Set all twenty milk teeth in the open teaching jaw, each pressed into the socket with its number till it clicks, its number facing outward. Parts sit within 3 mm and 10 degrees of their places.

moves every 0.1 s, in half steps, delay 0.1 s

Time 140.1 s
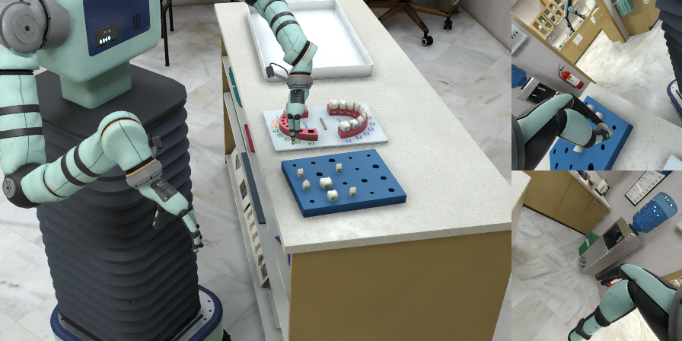C534 R463697488500600500581501441081t513490603i518589604m503590605e387693521 L522723621501600501521499598001t513470605i513450606m506463554e500658706

L491496576498584501500
L491496576501586502500
L492496578501586502500
L492498578501586502500
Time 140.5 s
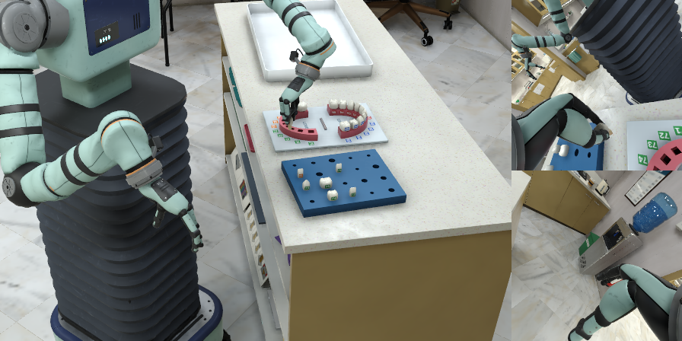C534 R463697488499600500581501441081t513490603i518589604m503590605e387693521 L521722638501600499576500566001t513470605i513450606m506463554e501653707

L492498578503586501500
L490498579503586501500
L491498576501584502500
L492498570503578501500
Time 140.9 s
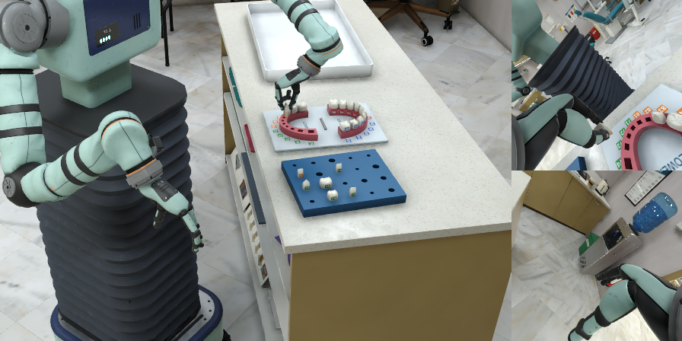C534 R463697488499600500581501441081t513490603i518589604m503590605e387693521 L519722655500600499600500507001t513470605i513450606m506463554e503649707

L492500563503570501500
L494502548503552501500
L494506533503536501500
L495510518502520499500
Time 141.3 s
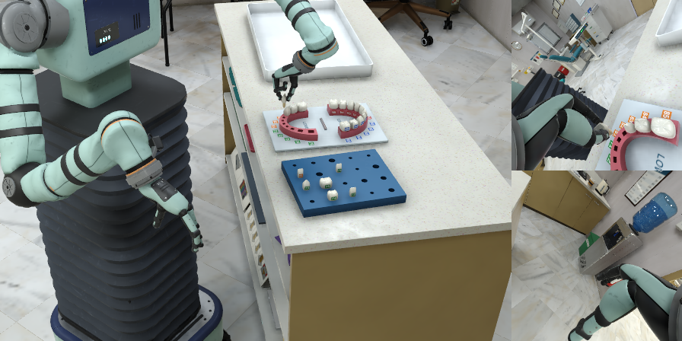C534 R463697488499600500581501441081t513490603i518589604m503590605e387693521 L518723666500600500594500466001t513470605i513450606m506463554e503648708

L498508504
L497504499
hold
hold
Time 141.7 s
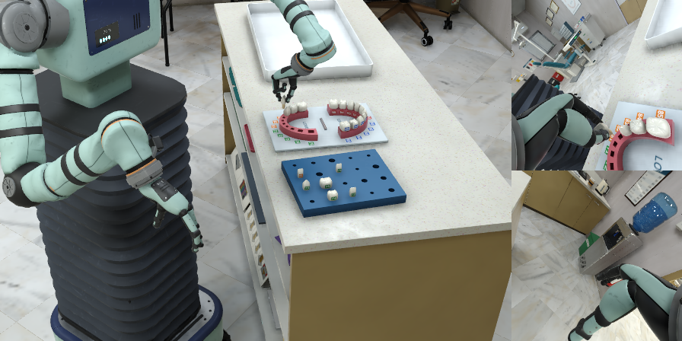C534 R463697488499600500581501441081t513490603i518589604m503590605e387693521 L518725667500600500593500463001t513470605i513450606m506463554e502649708

L498496501
L498498501500498500500
L498512501500494500500
L499526498500490500500
L499528498
